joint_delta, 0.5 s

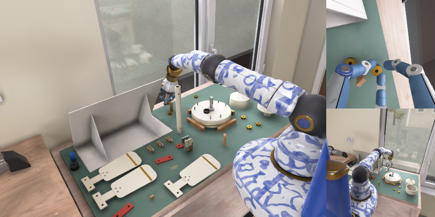R joints -8 77 -37 40 51 55 21, 784 -22 79, 32 9 -94, 70 -69 17, 19, tips 0 -18 147, 13 8 144, -16 10 147. Torso joints 566. Base. Camera -172 625 733, 72 -47 -52, -58 -81 -8

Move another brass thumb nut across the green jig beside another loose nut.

R472302525819529460230485t500503498i500500500m504494497 B500500500
